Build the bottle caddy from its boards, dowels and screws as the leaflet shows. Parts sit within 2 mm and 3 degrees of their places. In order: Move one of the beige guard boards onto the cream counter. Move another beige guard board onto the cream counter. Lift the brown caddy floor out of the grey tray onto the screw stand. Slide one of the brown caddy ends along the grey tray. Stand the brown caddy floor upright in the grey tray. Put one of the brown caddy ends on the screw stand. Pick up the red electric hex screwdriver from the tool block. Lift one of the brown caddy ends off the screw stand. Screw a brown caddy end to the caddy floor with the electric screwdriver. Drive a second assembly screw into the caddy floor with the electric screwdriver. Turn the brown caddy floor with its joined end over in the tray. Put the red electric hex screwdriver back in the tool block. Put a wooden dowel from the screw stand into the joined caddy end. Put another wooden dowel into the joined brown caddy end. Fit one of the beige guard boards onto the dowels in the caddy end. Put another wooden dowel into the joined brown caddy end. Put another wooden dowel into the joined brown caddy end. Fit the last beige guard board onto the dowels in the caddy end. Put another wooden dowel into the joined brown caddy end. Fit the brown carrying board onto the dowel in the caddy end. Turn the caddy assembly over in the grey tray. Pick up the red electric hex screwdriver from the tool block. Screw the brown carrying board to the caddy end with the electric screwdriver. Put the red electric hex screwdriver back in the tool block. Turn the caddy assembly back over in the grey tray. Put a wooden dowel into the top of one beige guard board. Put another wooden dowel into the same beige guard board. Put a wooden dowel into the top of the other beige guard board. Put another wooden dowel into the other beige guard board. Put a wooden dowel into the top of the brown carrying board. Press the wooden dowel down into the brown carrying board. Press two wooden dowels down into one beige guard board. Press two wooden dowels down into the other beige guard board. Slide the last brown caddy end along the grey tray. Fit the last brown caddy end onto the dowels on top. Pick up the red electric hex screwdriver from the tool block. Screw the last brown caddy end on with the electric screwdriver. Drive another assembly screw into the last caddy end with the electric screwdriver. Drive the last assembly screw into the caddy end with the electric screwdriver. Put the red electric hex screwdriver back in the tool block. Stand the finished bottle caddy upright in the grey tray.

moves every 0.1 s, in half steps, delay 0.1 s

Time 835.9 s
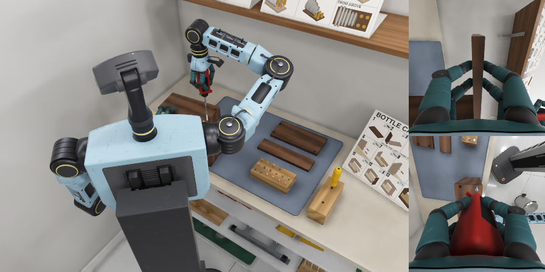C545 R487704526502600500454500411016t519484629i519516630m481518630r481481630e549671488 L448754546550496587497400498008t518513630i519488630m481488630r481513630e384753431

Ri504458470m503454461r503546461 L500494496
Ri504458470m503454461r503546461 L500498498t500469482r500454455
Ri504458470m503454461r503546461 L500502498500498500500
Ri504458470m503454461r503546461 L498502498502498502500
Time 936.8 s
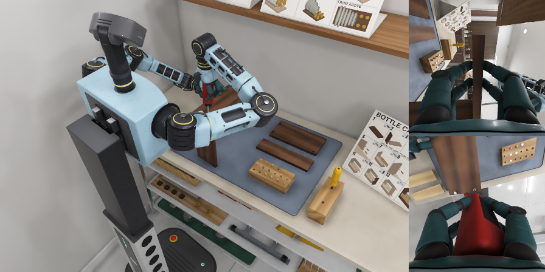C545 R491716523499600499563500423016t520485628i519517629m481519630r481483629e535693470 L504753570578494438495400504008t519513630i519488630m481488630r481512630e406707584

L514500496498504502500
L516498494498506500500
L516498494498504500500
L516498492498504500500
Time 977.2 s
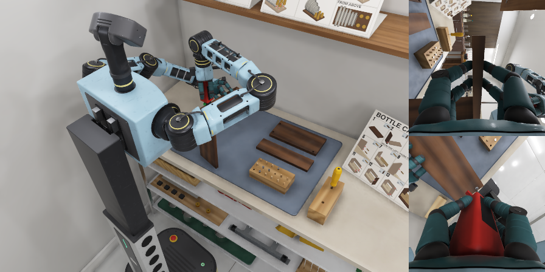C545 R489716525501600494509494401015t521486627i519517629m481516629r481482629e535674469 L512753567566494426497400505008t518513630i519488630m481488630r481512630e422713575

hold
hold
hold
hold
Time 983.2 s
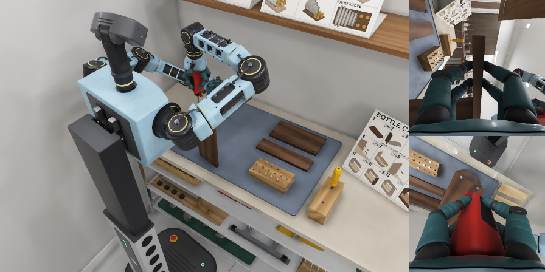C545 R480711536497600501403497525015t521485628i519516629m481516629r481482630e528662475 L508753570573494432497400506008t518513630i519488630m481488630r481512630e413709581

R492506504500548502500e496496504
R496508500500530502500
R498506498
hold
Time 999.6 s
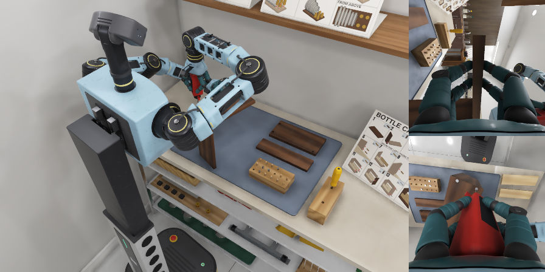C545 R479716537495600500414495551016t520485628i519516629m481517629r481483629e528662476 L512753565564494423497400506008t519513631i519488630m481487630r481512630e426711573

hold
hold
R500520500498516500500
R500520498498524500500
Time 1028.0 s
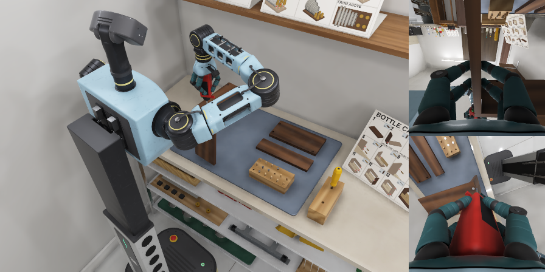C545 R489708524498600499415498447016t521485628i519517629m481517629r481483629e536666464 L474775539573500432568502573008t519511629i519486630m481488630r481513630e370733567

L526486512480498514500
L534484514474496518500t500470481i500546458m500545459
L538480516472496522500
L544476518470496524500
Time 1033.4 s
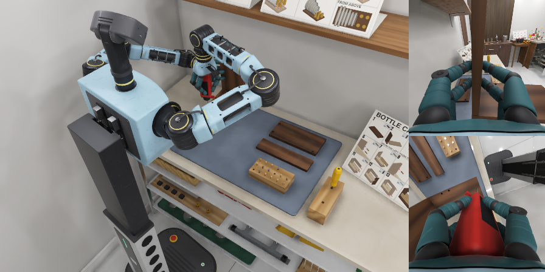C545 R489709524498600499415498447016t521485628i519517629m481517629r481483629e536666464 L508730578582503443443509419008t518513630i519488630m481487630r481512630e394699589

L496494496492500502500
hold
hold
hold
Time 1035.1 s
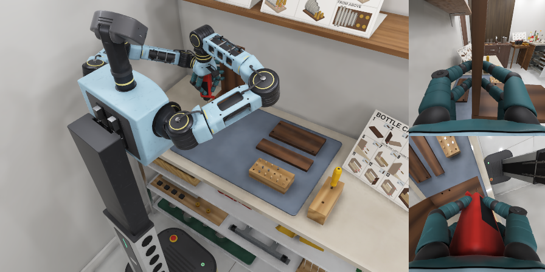C545 R489709524498600499415498447016t521485628i519517629m481517629r481483629e535666464 L507730577582502443442506418008t518513630i519488630m481487630r481512630e393699589

R498540496e500544500 L498538496e504544500
R498552496e500554500 L500550496e504554500
R498562496e502562500 L498560496e506562498
R498566496e502564500 L498564496e506566498
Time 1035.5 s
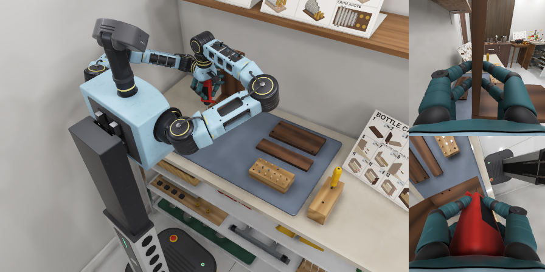C545 R489716524498600499415498447016t521485628i519517629m481517629r481483629e535673464 L507737577582503443443506418008t518513630i519488630m481487630r481512630e394705589

R498560496e502560500 L498560496e504562498
R498556496e500558500 L498556496m500546456r500458466e504560498
R498552496e500558502 L498552496e504560498
R498550496e500556502 L498548496e502556500
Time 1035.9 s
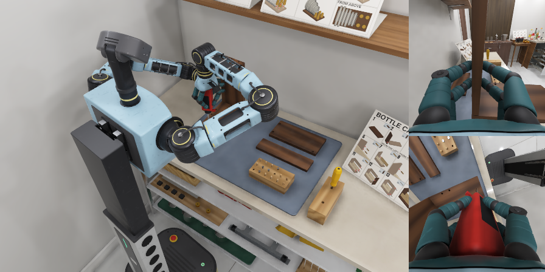C545 R489727524498600499415498447016t521485628i519517629m481517629r481483629e536683464 L507748577582502443443506418008t518513630i519488630m481487630r481512630e394715589

R498552496e500558502 L498552498e504558498
R498550496e500554500 L498550498e502556500
R498554496e500558500 L498554496e504560498
R498554498e500558500 L498552496e502558500
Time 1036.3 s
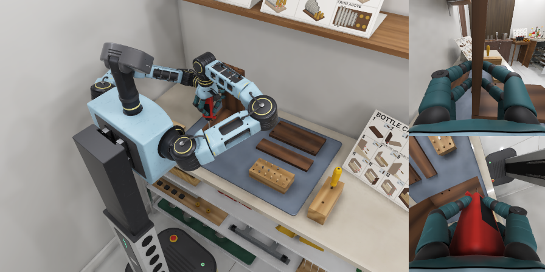C545 R489736524498600499415498447016t521485628i519517629m481517629r481483629e536693464 L507757577582503443443506418008t518513630i519488630m481487630r481512630e394725589

R498556496e500560502 L498554496e504560498
R498552496e500556502 L498550498e502558500
R498550496e500556500 L498550498e502558500
R498552498e500556500 L498550496e502558500
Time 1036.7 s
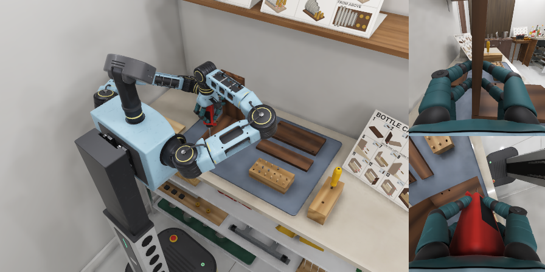C545 R489746524498600499415498447016t521485628i519517629m481517629r481483629e536703464 L507767577582503443443506418008t518513630i519488630m481487630r481512630e394735589

R498554498e500558502 L498552496e502558500
R498554496e500558502 L498552496e502558500
R498548496e500556500 L498546496e502556500
R498538496e498548500 L498538496e500550500
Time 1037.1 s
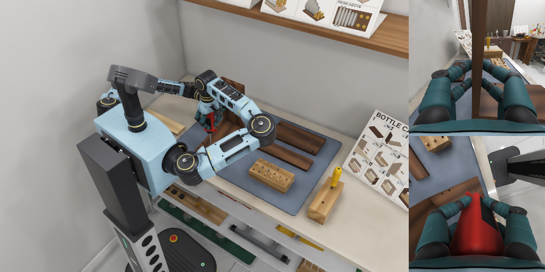C545 R489756524498600499415498447016t521485628i519517629m481517629r481483629e536712464 L507777577582503443443506418008t518513630i519488630m481487630r481512630e394744589

R498526496e500536500 L498524496e502538500
L498512496e502522498
hold
hold
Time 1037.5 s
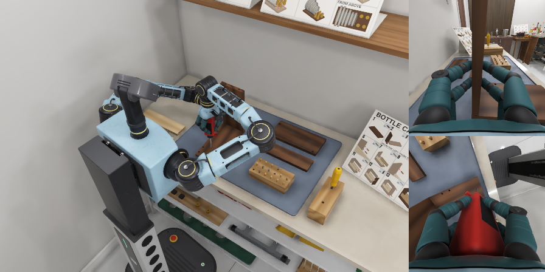C545 R489762524498600499415498447016t521485628i519517629m481517629r481483629e535719464 L507782577582502443442506418008t518513630i519488630m481487630r481512630e393751589

Lt501469481r499458467
hold
hold
L500500500496500502500
L502506502
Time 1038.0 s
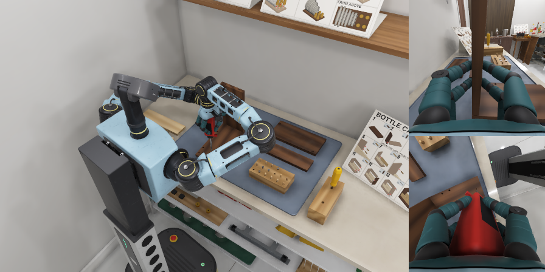C545 R489762524498600499415498447016t521485628i519517629m481517629r481483629e535719464 L507783577582503443443506418008t519513630i519488630m481488630r481512630e394751589

L502512502496500502500
L500516498
L498512498
hold
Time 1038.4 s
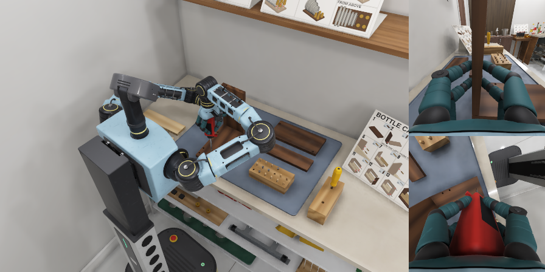C545 R489762524498600499415498447016t521485628i519517629m481517629r481483629e535719464 L508785578582503442442505418008t519513630i519488630m481488630r481512630e395752589

hold
hold
L498504496494500500500
L498512496490500500500
L498518496488500500500
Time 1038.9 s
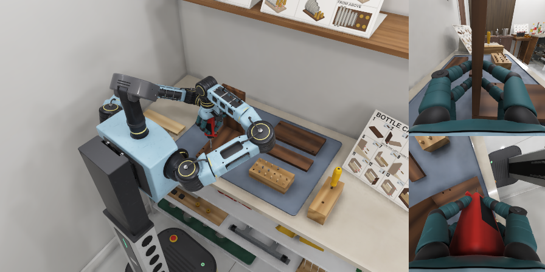C545 R489762524498600499415498447016t521485628i519517629m481517629r481483629e535719464 L507786578582503443442504418008t519513630i519488630m481487630r481512630e395753589

L498520496488500500500
L498520498488500500500
L498520498488500500500i499545456m499545455r499458468
L498520496
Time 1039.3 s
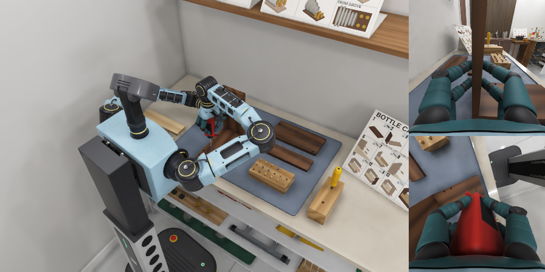C545 R489762524498600499415498447016t521485628i519517629m481517629r481483629e535719464 L508790578582500442442500418008t519513630i519488630m481487630r481512630e397756588

L500518496
L498512498
L498506496500500498500t500475487i499538470m499539470r499466478
Lt500491497i500515493m500515493r500487495
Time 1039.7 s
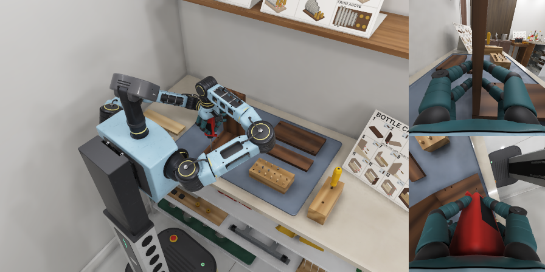C545 R489762524498600499415498447016t521485628i519517629m481517629r481483629e535719464 L508794578582498442442497418008t519513630i519488630m481488630r481512630e398758587

Lt500501500i500499500m500499500r500501500
Lt500503500i500497500m500497500r500503500
Lt500505500i500496500m500496500r500505500
R500498498 Lt500514500i500486500m500487500r500514500
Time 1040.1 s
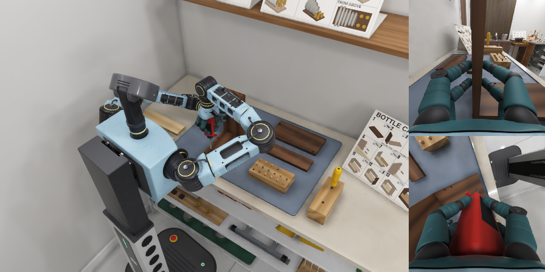C545 R489762524498600499415498447016t521485628i519517629m481517629r481483629e535719464 L507794578582498442442498418013t519515631i519485631m481485630r481515630e399759586

Li500486500m500486500
Lt500508500i500490500m500490500r500509500
Li500496500m500496500
hold
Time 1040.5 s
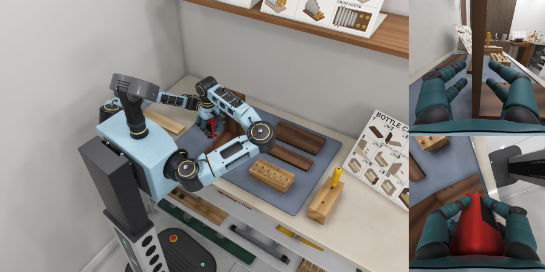C545 R489762524498600499415498447016t521485628i519517629m481517629r481483629e535719464 L508794577582498442442498418039t519528631i519473631m481473630r481527631e399759586

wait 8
L498498498
L492498504
L482498510
L472498516
L466498520
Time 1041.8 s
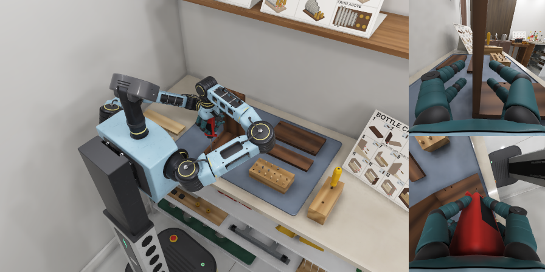C545 R489762524498600499415498447016t521485628i519517629m481517629r481483629e535719464 L506794578582498442442498418039t519528631i519472631m481472630r481528631e398759586

L464498522
L466498520
L476498514
hold
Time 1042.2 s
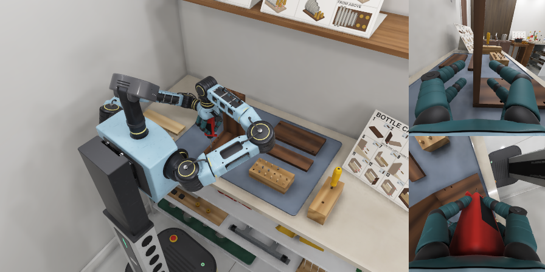C545 R489762524498600499415498447016t521485628i519517629m481517629r481483629e535719464 L501794582582498442442498418039t519528631i519472631m481472630r481528631e394758587

hold
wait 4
L498500498
hold
hold
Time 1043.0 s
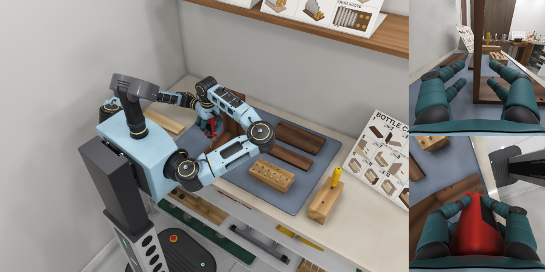C545 R489762524498600499415498447016t521485628i519517629m481517629r481483629e535719464 L499794583582498442442498418039t519528631i519472631m481472630r481528631e393758587

L500498498
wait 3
R516482486
R534466476502502500500
R554448462502506500500
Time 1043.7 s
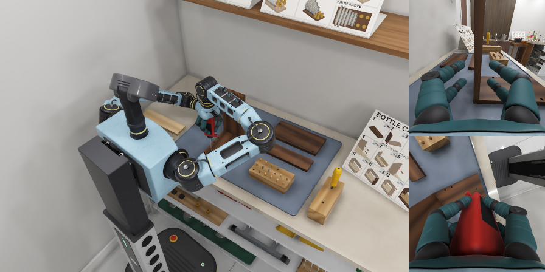C545 R490761523498600499415498447016t521485628i519517629m481517629r481483629e536719463 L499794584582498442442498418039t519528631i519472631m481472630r481528631e393758587

R566438454500508498500
R578428445500508498500e509484428
R590424439500508498500e505476412
R601432429500510500500e503484402
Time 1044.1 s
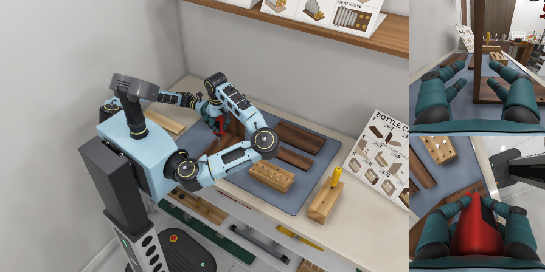C545 R500752517499600500413499450016t521485628i519517629m481517629r481483629e538717453 L500794583582498442442498418039t519528631i519472631m481472630r481528631e393758587

R611446423498510500500e499490398
R619466419498510500500e497504402
R623482417498510498500e495516408
R625492417500510498500e495528418
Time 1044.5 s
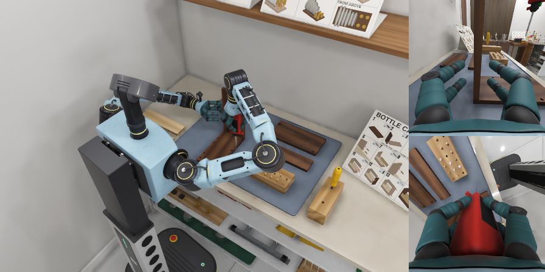C545 R519743505498600501411498455016t521485628i519517629m481517629r481483629e538716436 L499794583582498442442498418039t519528631i519472631m481472630r481528631e393758587

R625496415500510498500e493530428
R625496415498510498500e492528438
R625498415498510498500e486514444
R623498417498510496500e484504452
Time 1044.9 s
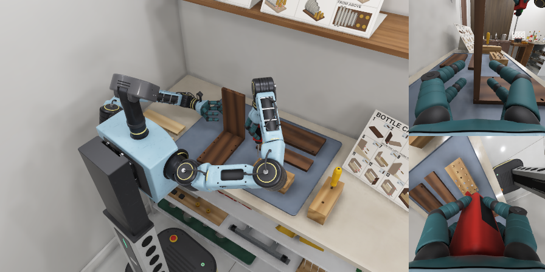C545 R541742491498600501408498460016t521485628i519517629m481517629r481483629e537721422 L500794583582498442442498418039t519528631i519472631m481472630r481528631e393758587

R623498417498510496500e484498460
R623498417500510496500e488496472
R623504417500510498500e492502482
R621522419500510498500e498506492
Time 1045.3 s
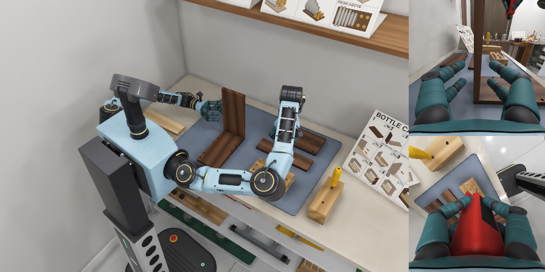C545 R562742477498600501406499466016t521485628i519517629m481517629r481483629e535721414 L500794583582498442442498418039t519528631i519472631m481472630r481528631e393758587

R615540421498510496500e500508496
R607558427498510496500e502516498
R596570433498510496500e504518500
R584572441498510496500
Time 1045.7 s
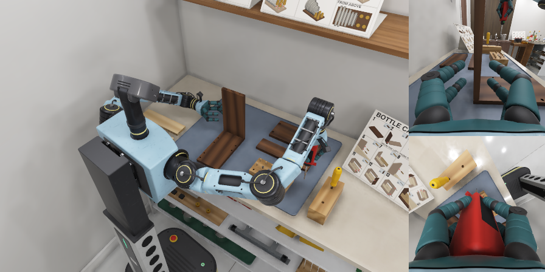C545 R583748464498600501404498471016t521485628i519517629m481517629r481483629e534723413 L500794583582498442442498418039t519528631i519472631m481472630r481528631e393758587

R572568451498508496500
R556560462500506496500
R540554474500504496500
R522544484
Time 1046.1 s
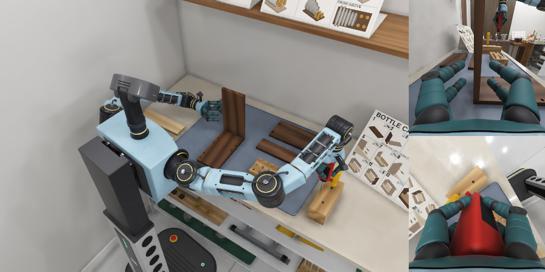C545 R596761455498600501403498476016t521485628i519517629m481517629r481483629e535726414 L500794583582498442442498418039t519528631i519472631m481472630r481528631e393758587

R508534492
R500520498
hold
hold
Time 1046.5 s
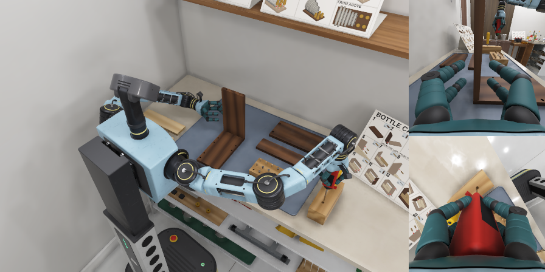C545 R600768453499600501403499477016t521485628i519517629m481517629r481483629e536728413 L500794583582498442442498418039t519528631i519472631m481472630r481528631e393758587

hold
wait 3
R494494502
hold
hold
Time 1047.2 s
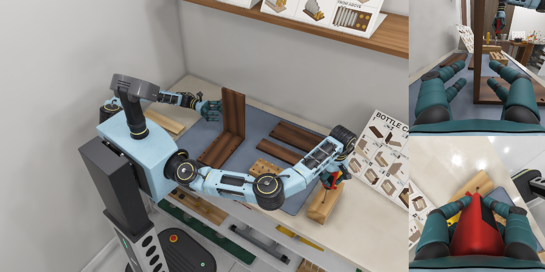C545 R600768454499600501403500477016t521485628i519517629m481517629r481483629e536728413 L500794583582498442442498418039t519528631i519472631m481472630r481528631e393758587

hold
R496494500
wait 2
R494504500498502500500
R490514498
R490526498
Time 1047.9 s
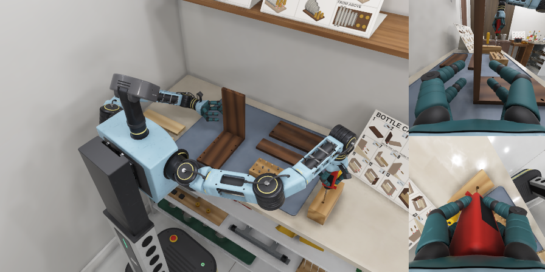C545 R600768454499600501403500477016t521485628i519517629m481517629r481483629e536728413 L500794583582498442442498418039t519528631i519472631m481472630r481528631e393758587

R494530498
R496532498
R496534500
R496534500
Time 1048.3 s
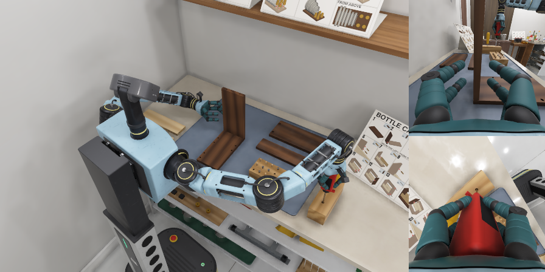C545 R599774453499600500403499478016t521485628i519517629m481517629r481483629e535729412 L500794583582498442442498418039t519528631i519472631m481472630r481528631e393758587

R496534500
R496534498
R496532498
R496530498
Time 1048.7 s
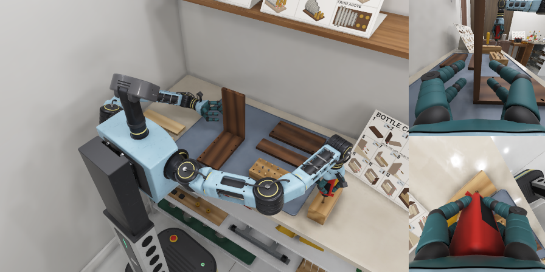C545 R599780453499600500403499478016t521485628i519517629m481517629r481483629e535731411 L500794583582498442442498418039t519528631i519472631m481472630r481528631e393758587

R496526500t498522489i500464476m500464478r500536477
R496516500t499508497i500486495m500486495r500514495
R496506500t500499500i500501500m500501500r500499500
Rt500497500i500503500m500503500r500497500
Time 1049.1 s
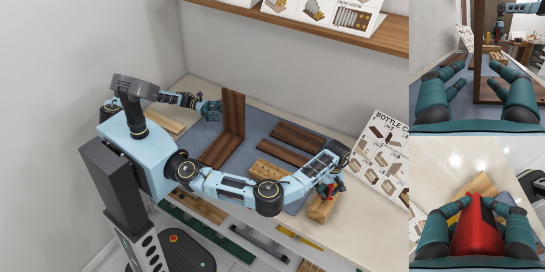C545 R599786453499600500403499478017t521484628i519517629m481518629r481482630e535732411 L500794583582498442442498418039t519528631i519472631m481472630r481528631e393758587

Rt500495500i500504500m500505500r500496500
Rt499484502i500515501m500515501r500485501
Rt499480503i500518501m500518501r500482501
Rt498485502i500514501m500514501r500486501
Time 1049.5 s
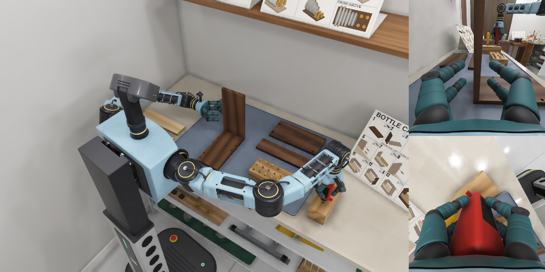C545 R599786453499600500403499478029t521478629i519523630m481524630r481476630e535733411 L500794583582498442442498418039t519528631i519472631m481472630r481528631e393758587

Rt498495501i500506500m500506500r500495500
Ri500501500m500501500
Rm500499500
R496498500
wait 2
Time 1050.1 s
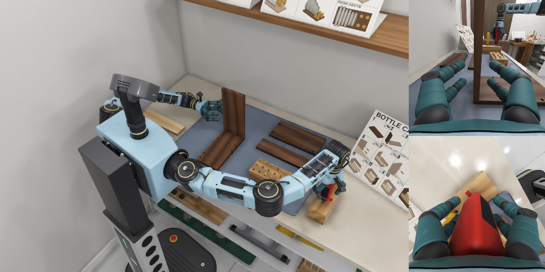C545 R599786453499600500403499478055t519465631i519536631m481536631r481464631e535733411 L500794583582498442442498418039t519528631i519472631m481472630r481528631e393758587

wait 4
R496496500
R496486500
R498472500
R498454500
R496438500
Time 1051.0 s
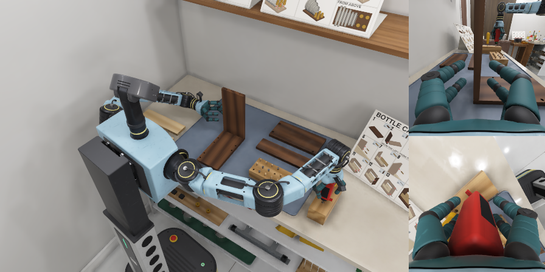C545 R599784453499600500403499478055t519465631i519536631m481535631r481465631e535732411 L500794583582498442442498418039t519528631i519472631m481472630r481528631e393758587

R496422500e502474512
R496412500
R496412500
R496422500
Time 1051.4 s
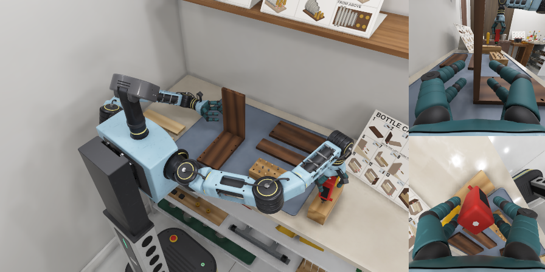C545 R599772453500600501403500478055t519465631i519536631m481535631r481465631e535729412 L500794583582498442442498418039t519528631i519472631m481472630r481528631e393758587

R496448500
hold
hold
hold
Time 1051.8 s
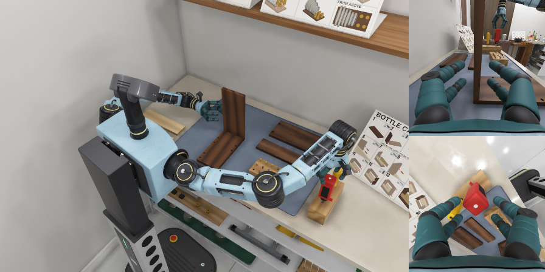C545 R599762453499600501403500478055t519465631i519536631m481535631r481465631e535726414 L500794583582498442442498418039t519528631i519472631m481472630r481528631e393758587

hold
R486486512502502500500t500512500i500488500m500488500r500512500
R474476528504502500500
R456476552508502502500t500512500i500488500m500488500r500512500
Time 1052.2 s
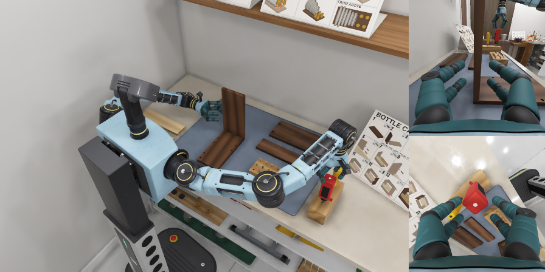C545 R598762454499600501402499478051t519467631i519534631m481534631r481466631e535726414 L500794583582498442442498418039t519528631i519472631m481472630r481528631e393758587

R439486570510502502500t500507500i500489500m500489500r500511500
R423494589514502502500t500510497i500486496m500486496r500514496
R413498603516502504500t500504500i500497500m500496500r500504500
R407498611518502504500t500508498i500489497m500489497r500511497e500496502
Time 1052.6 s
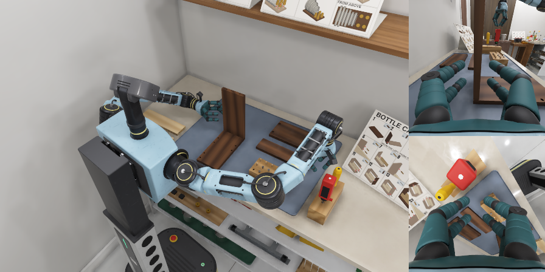C545 R588759467499600507402501479018t519482630i519517630m481516630r481483630e535726413 L500794583582498442442498418039t519528631i519472631m481472630r481528631e393758587

R403498615520502504500t500517493i500475488m500475488r500526488e502492508
R401498617520502504500t500503499i500495499m500495499r500506499e504490514
R401500617520502506500t500494503i500508504m500509504r500491504e508490524
R401498617520502506500r500489504e510488530
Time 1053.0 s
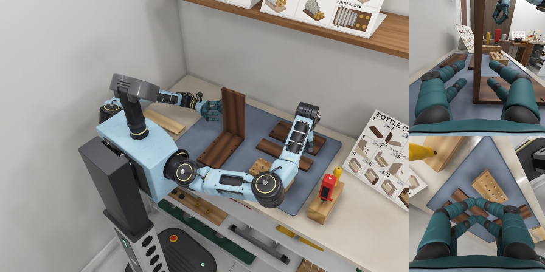C545 R572759487498599517402501481000t519490628i519506626m481507627r481493627e535726413 L500794583582498442442498418039t519528631i519472631m481472630r481528631e393758587

R401500617520504506500m500508503e510486534
R401504617520504506500i500504501r500496501e512486542
R403514613522504504500e512490544
R417548595524502506500e510504528
